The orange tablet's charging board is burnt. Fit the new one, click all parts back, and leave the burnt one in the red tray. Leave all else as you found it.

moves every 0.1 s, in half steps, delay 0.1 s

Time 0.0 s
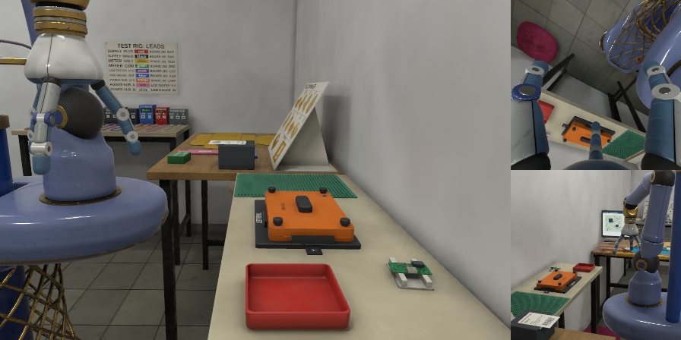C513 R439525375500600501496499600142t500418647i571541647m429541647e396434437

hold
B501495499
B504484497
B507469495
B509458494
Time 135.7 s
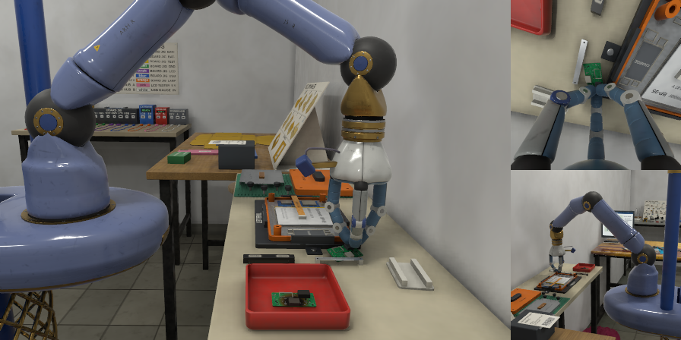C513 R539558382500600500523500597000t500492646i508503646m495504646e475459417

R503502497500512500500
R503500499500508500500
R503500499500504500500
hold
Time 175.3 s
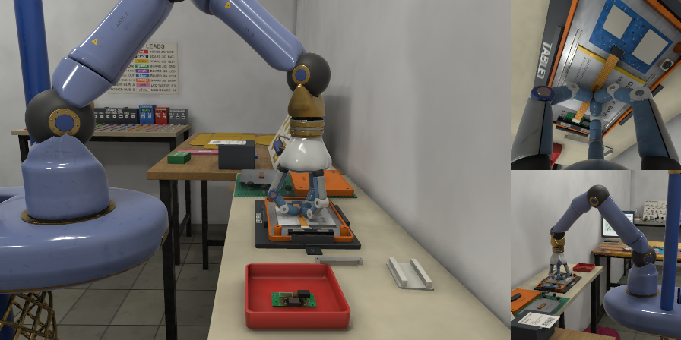C513 R523560412500600500600500497004t500486631i507503632m494504632e462451438

R498490499
R501484498
R501488498
hold
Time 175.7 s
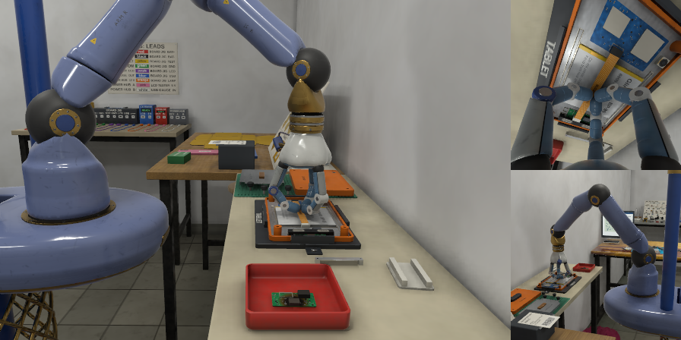C513 R523558411501600500600499497003t500486632i507503633m494504633e460450438

hold
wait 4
R499502502500504500500
R499506502500506500500
R501510503
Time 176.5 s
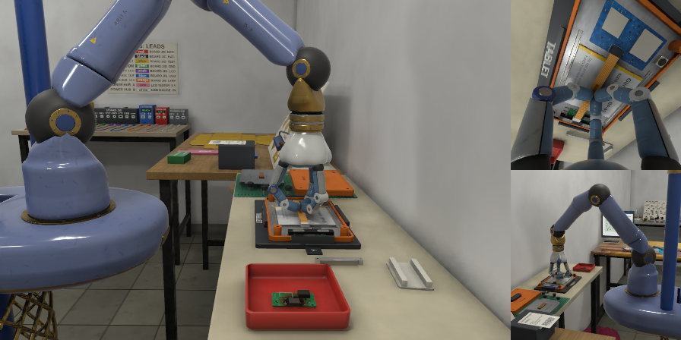C513 R523559412501600500600499495003t500486632i507503633m494504633e460450438

R500512500
R500512500
R500512500
R500512500
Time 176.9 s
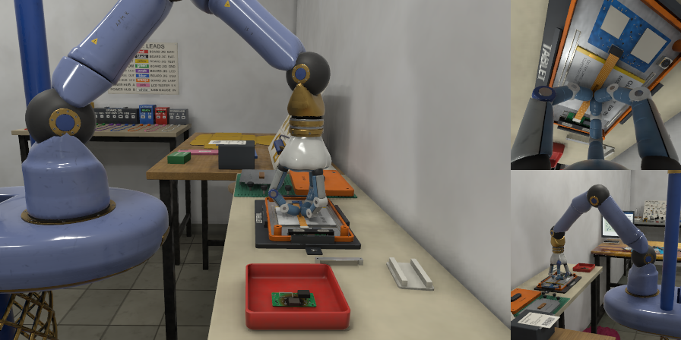C513 R523560412501600500600499494003t500486632i507503632m494504632e461451438

R500516500
R500518500
R500520500
R500520500
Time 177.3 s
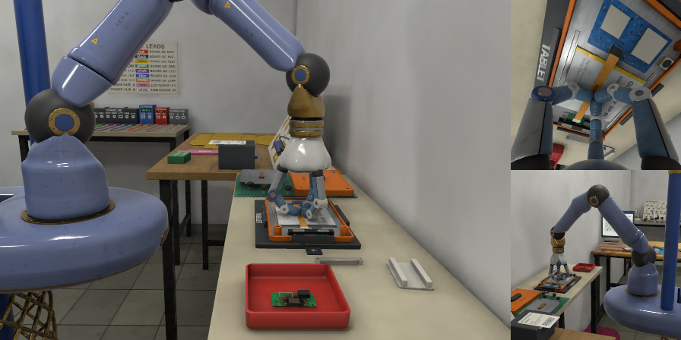C513 R523561412501600500600499494004t500486631i507503631m494504631e462451438

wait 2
R500512500
R500504500
R500502500
R500500500t500503499
R500500500t500501499i498500498m501499498
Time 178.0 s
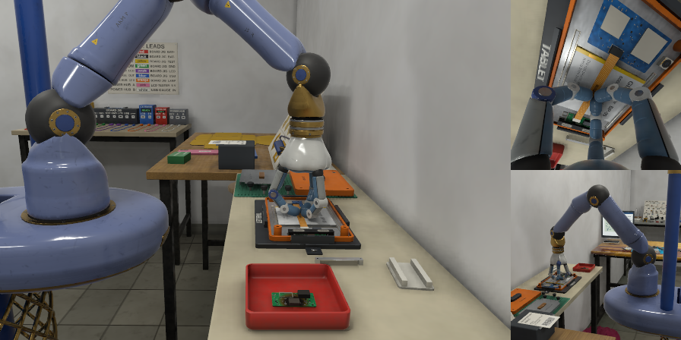C513 R523560412500600500600500494003t500486632i507503632m494504632e461451438

R500500500t500497500i505505500m494503500
Rt500494501i510507500m489506500
Rt500493502i511508501m488507501
Rt500493502
Rt500493502m496502501
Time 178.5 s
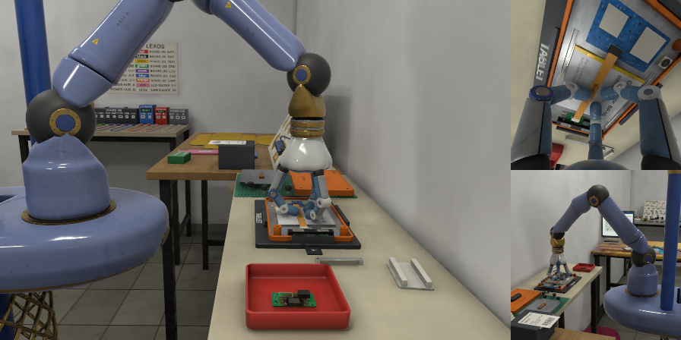C513 R523560412501600500600499494019t500483632i516509632m484509632e461451438

Rt500493502i501500500
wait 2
Rt500499500
Rt500500501
Rt500501500
R500498500m501500500
R500492500t500501500
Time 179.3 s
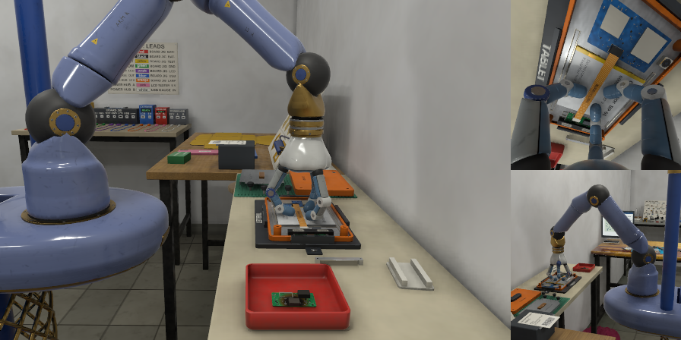C513 R523560412500600500600500494027t500477633i518510633m482510633e461451438

R500480500t500501500
R500464500t500501500e484490505
R500454500
R500458500
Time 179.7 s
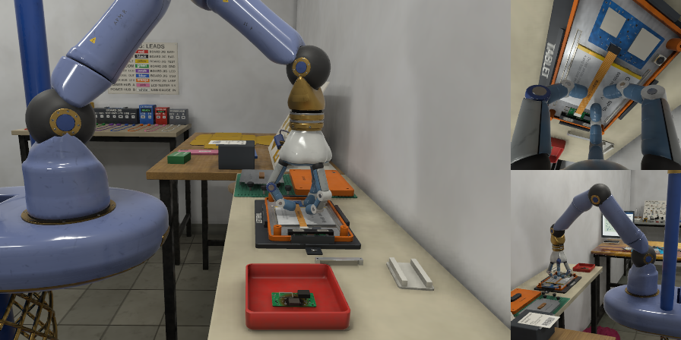C513 R523555412501600500600499494026t500479633i518510633m483510633e458449438

R500472500499500502500
R500486500t500501500
hold
hold
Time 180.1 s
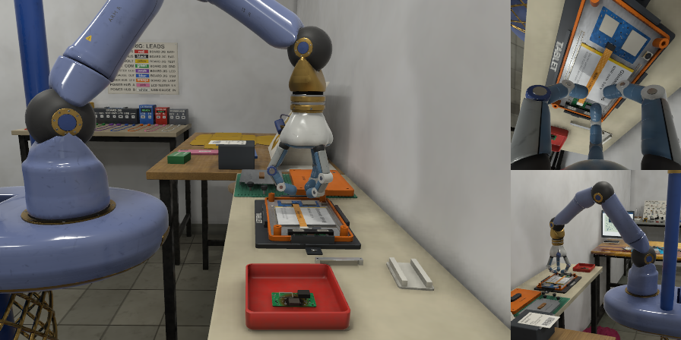C513 R523550412500600500600500495025t500479633i518510633m483510633e457448438

hold
Rt500499500m499500500
Rt500493506i506504506m493504506
Rt500477514i523513515m477513515
Rt500453515i538522516m462522515
Rt500449508i545526508m455526508
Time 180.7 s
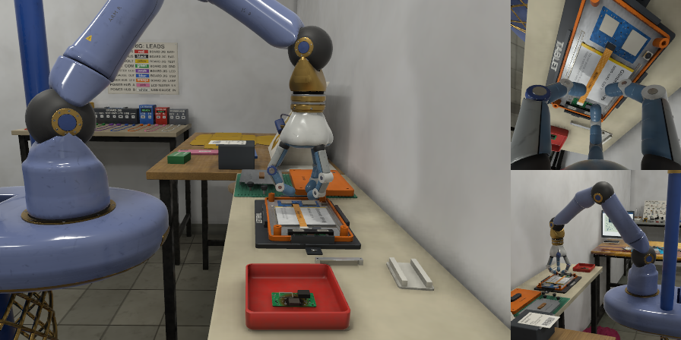C513 R523550412500600500600500494040t500472639i524514639m475514639e457448438

Rt500464501i531518501m469518501
Rt500480497i519511497m481511497
Rt500492498
hold
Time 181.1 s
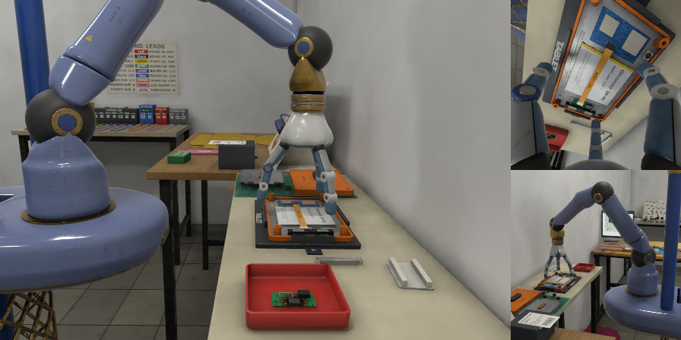C513 R523550412500600500600500494142t500420647i568539648m431539648e457448438

hold
R502500486500486500500t500506500i498499500m502499500
R506500470498470499500t500513500i493496500m507496500
R509498453497450501500i490495500m510494500
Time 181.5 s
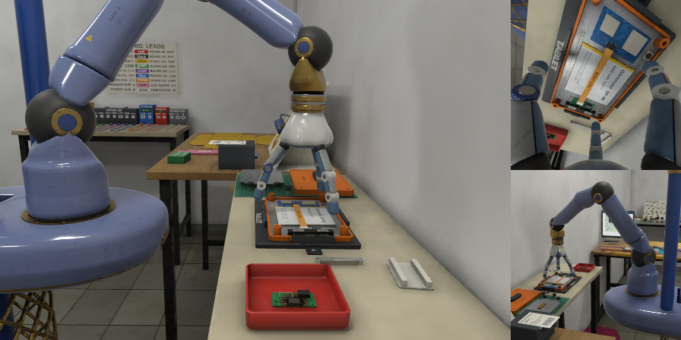C513 R523550411500600500600500498142t500419647i570540647m430540647e457448438

R511498440496438501500t500509499i491495499m509495499
R513500435496432501500t500506499i491495499m509495499
R513500435496430501500t500505500i491495500m509495500
R513500435495430503500t500505500i490494500m510494500
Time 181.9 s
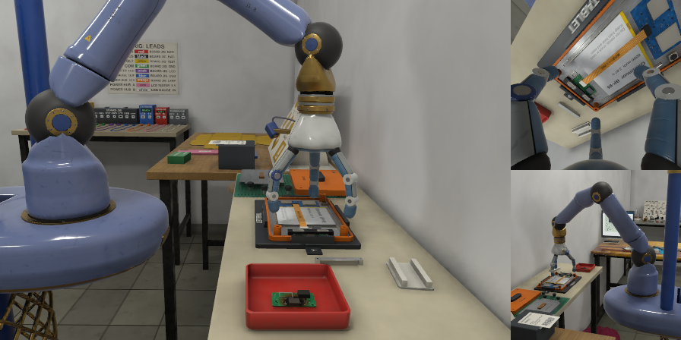C513 R525550398500600497590501544116t500434646i557533647m443533647e461448428

R513500435495430503500t500505500i490494500m510494500
R513500435495430503500t500507500i490494500m510494500e519510466
R512498432497430503500t500508500i492495500m509495500e518510466
R511498434496432505500t500508500i496498500m504498500
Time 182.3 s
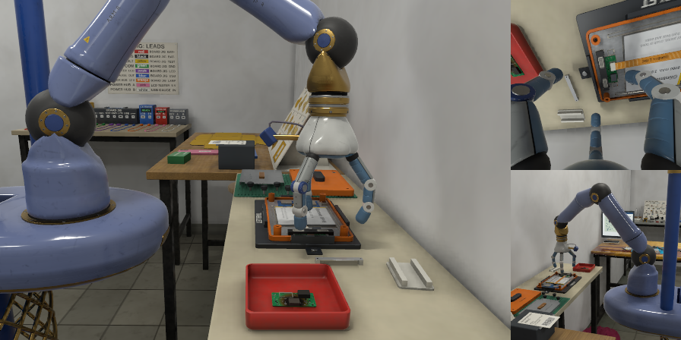C513 R528550386500600495562504578097t500439646i547527647m453527647e464449423

R511500434494432504500t500508500i497498500m503498500
R512508439495434503500t500504500i499500500m501500500
R512516443497440503500t500499500i494496499m506496499
R507526465497462503500t500501500i499499500m501499500
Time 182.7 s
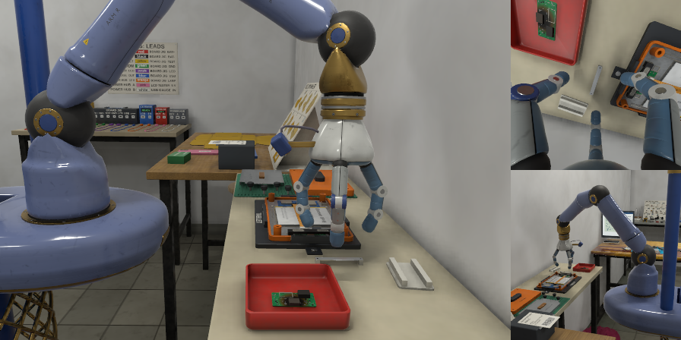C513 R530550372500600492517508598083t500449646i542524647m458524647e468452414

R502530486497484501500t500502500i498499500m502499500
R500520500t500508500i495497500m505497500
R500508500t500504500i501501500m499501500
Rt500502500
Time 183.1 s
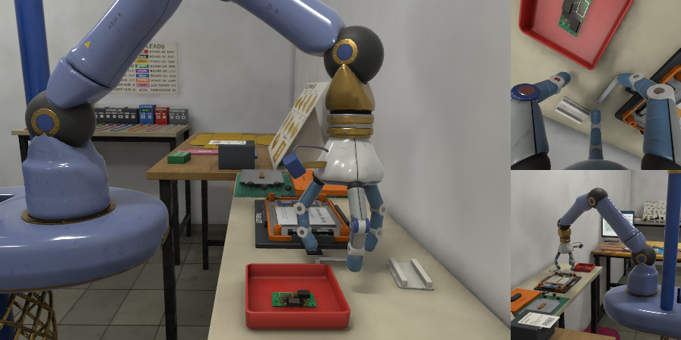C513 R531556368500600491499509600074t500452647i538522646m462522646e470455411

hold
hold
hold
R500508500
R498516499
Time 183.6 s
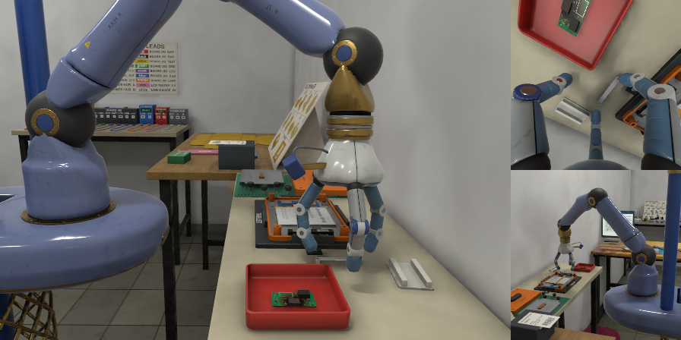C513 R531556367500600491500509600078t500453647i541524646m459523646e471455411

R498518499
R498514499
R500508500
hold
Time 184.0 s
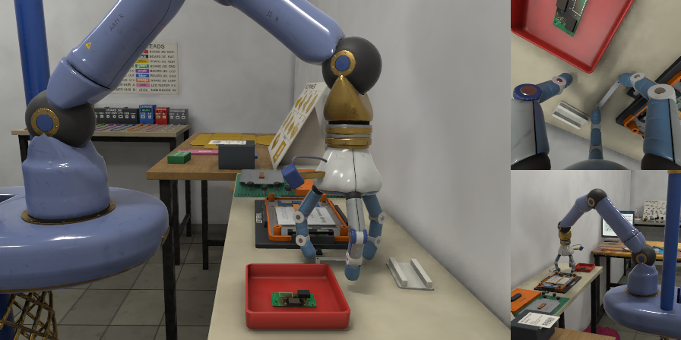C513 R531559368500600491500509600078t500453647i541524646m459523646e471455410

hold
Rt500503500i498499500m502499500
Rt500508500i493496500m507496500
Rt500512500i490494500m510494500
Rt500512500i493496500m507496500
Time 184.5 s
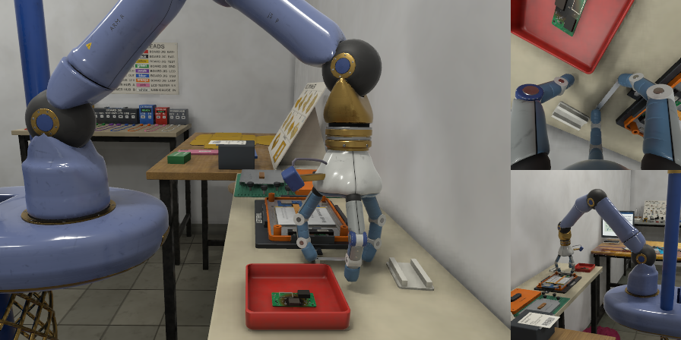C513 R531559368500600491500509600068t500460647i538521647m463521647e472456410

Rt500501500i497499500m503499500
Rt500503499i492497498m508497498
Rt500505498i488494497m512494497
Rt500507498i487493497m514494497
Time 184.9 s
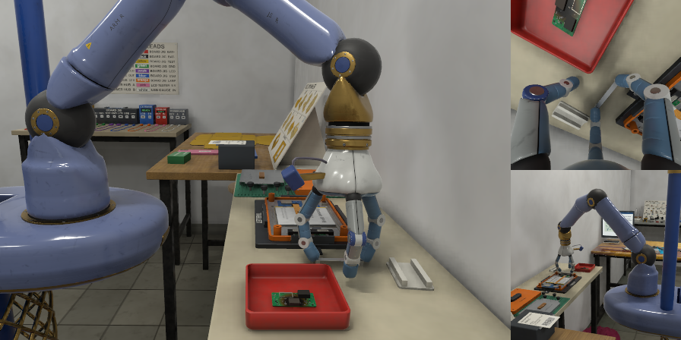C513 R531559368500600491500509600063t500465646i536519647m464519647e472456410

Ri486494497m514494497
Rm514496497
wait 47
R499500502
R501500504
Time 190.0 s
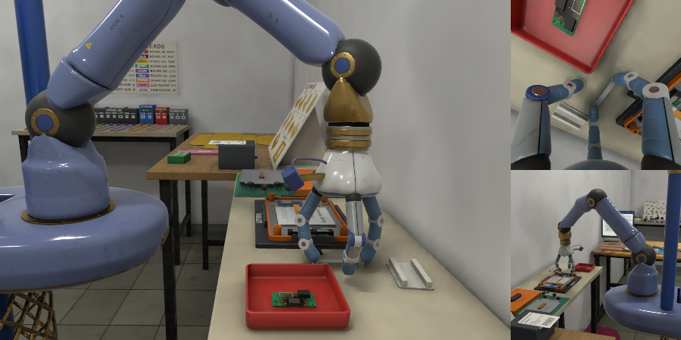C513 R531559368500600491500509600057t500470645i536515646m464516646e472456410

R500500506
R500500506
R500500506
hold
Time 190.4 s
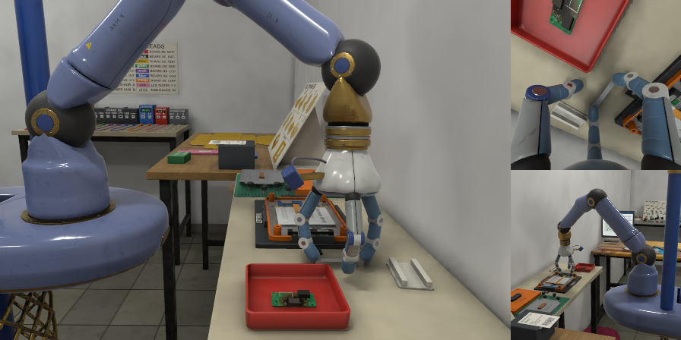C513 R531559368500600491500509600057t500470645i536515646m464516646e471455411

R499500504
R499500502
hold
hold
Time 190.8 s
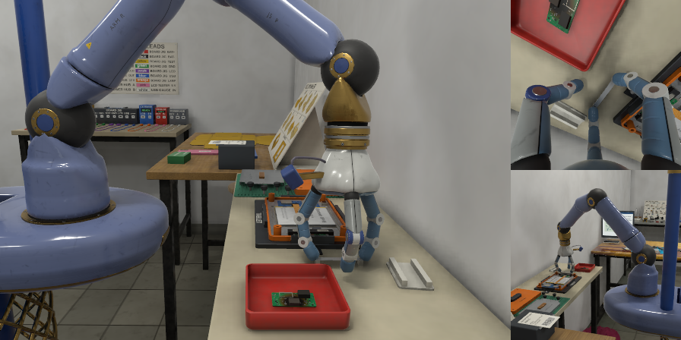C513 R531559369500600491500509600057t500470645i536515646m464516646e471455411

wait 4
R500488500t500502500i485497497m515496497
R499474504t500503499i484496496m517496496
R492456518
R486448537m517496496
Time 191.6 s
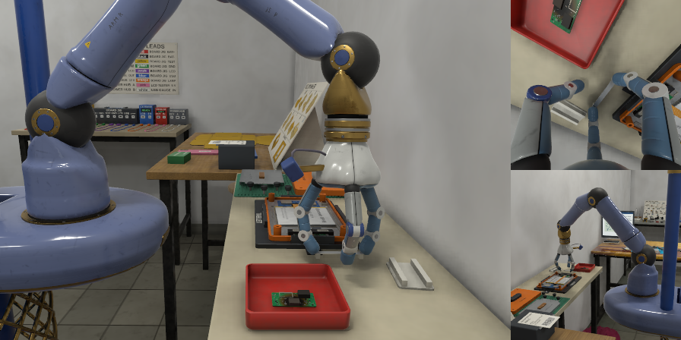C513 R531556370500600491500509600055t500472644i536515646m464515646e470454411

R477462564i483497496e461468536
R473484584e463472543
R469502587
R473510577
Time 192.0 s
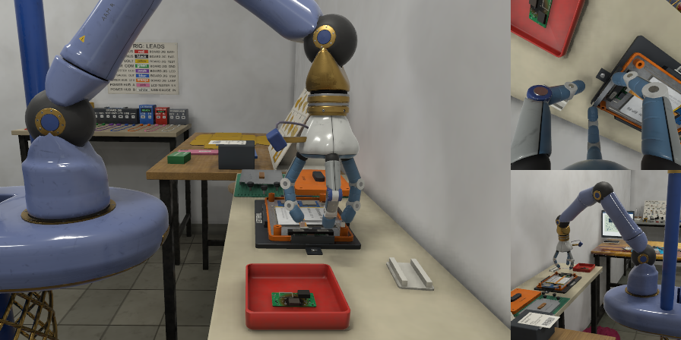C513 R525550386500600491500509600054t500473644i536514646m464514646e460447420

R482518549
R493522521
R499518502
hold
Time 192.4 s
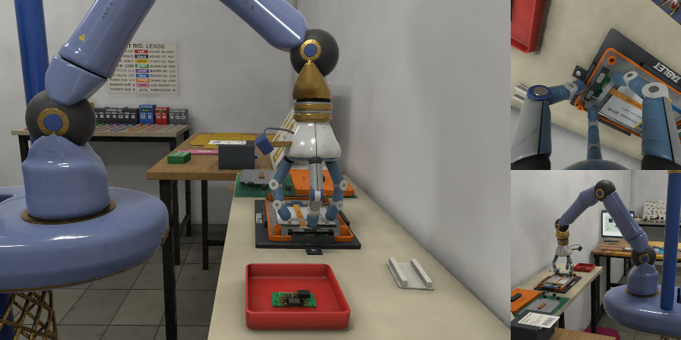C513 R523553392500600491500509600054t500473644i536514646m464514646e459446422

R500500500
hold
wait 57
R502502501497500501500
R503504503
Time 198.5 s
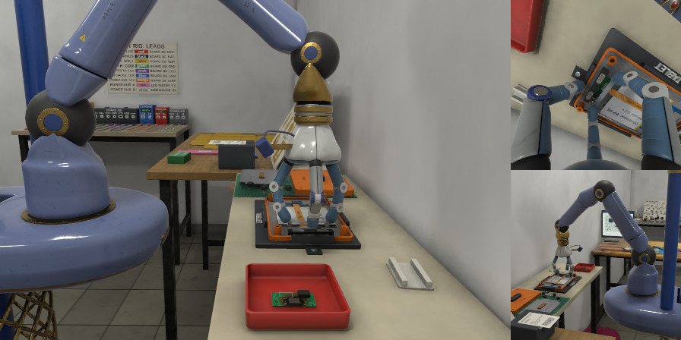C513 R523554392500600491500509600054t500473644i536514646m464514646e460446422

R503508503
R501512503
R500514500
R500514500
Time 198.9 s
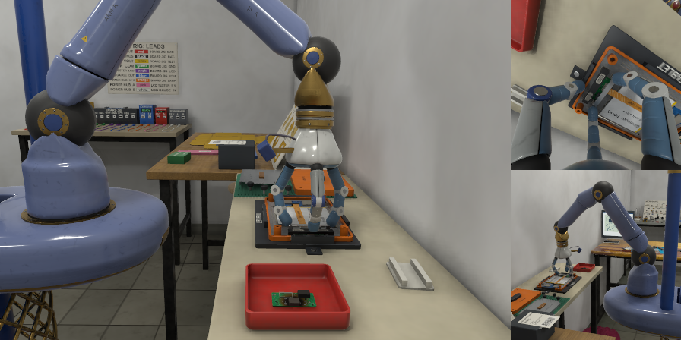C513 R523556393499599490500510599054t500473644i537514646m464514646e461447423

R500512500
R501514498
R501514498
hold
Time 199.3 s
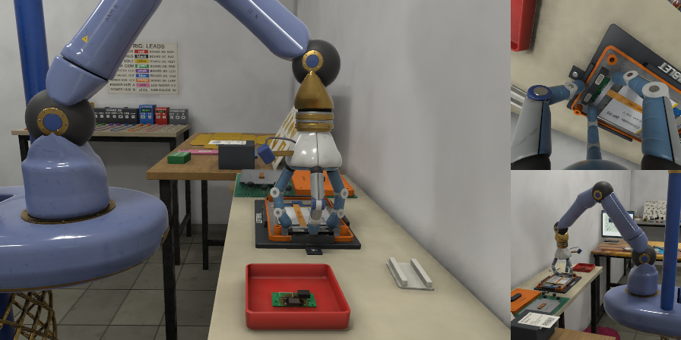C513 R523557393499600490500510600054t500473644i537513646m464513646e462448422

R499512497497500501500
Rm516499497
hold
hold
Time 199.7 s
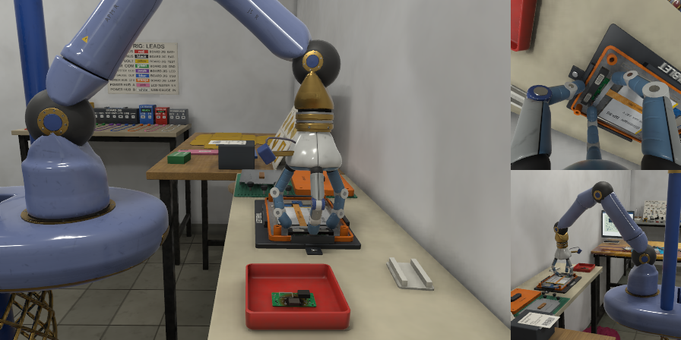C513 R523557393499599490499510599054t500473644i537513645m464513645e462448423

hold
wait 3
R501508498
R501502498
R499500497
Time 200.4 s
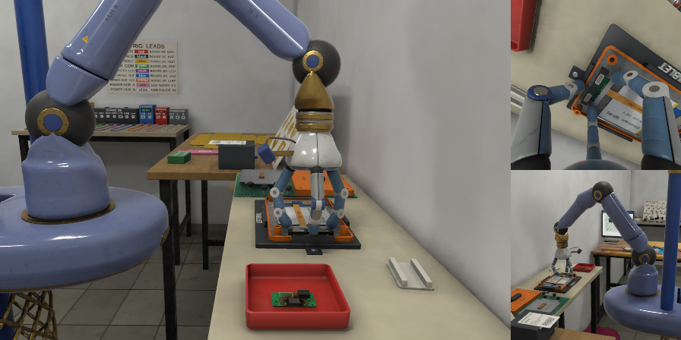C513 R523556393499599490500510599054t500473644i537513646m464513646e461448423

R499496497i484497497m515498497
Rt500495501i488500498m511501498
Rt500486503i498505500m502506500
R500498500t500481503i504509501m496509501
